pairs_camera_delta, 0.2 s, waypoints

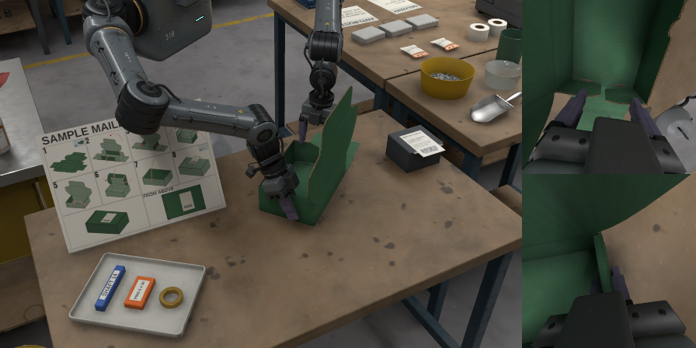R 87 102 1461, 40 85 35, -44 51 -74, 16. L 161 -93 1608, -3 82 57, -89 -28 35, 80. Base. Camera 1002, -2 -79 -61

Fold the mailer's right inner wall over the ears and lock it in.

R: position x=+0 y=+11 z=+4 rotation rx=-1.0 ry=+0.7 rz=+0.2 grip=-3 | L: position x=-1 y=+5 z=+6 rotation rx=+0.2 ry=+0.1 rz=+0.0 grip=+1 | base forward=+0 left=+0 turn_left=+0.0
